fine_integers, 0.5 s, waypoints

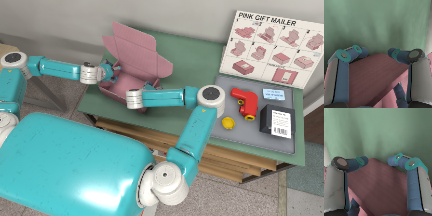R 460 -89 859, 66 -13 -74, -43 74 -51, 46, tips 0 -30 123, 29 0 123, 0 29 123, -30 0 123. L 511 147 870, 67 -4 -74, 64 54 55, 48, tips 0 30 123, 30 0 124, 0 -31 123, -31 0 124. Base. Camera -16 -289 1723, 42 15 -90, 29 -96 -2
46029,-8909,85925,-8133,23266,-4791,4611,0,-3001,12288,2942,0,12312,0,2950,12318,-3000,0,12305,51149,14713,86983,11909,21389,4052,4751,0,3025,12311,3032,0,12350,0,-3066,12343,-3088,0,12353,0,0,0

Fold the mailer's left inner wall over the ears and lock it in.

46181,-9272,84644,-8048,22845,-5196,4612,0,-3010,12287,2975,0,12320,0,2972,12324,-3013,0,12332,51573,15222,85218,11873,20904,4653,4741,0,3040,12373,3020,0,12356,0,-3045,12336,-3117,0,12362,2,1,-3
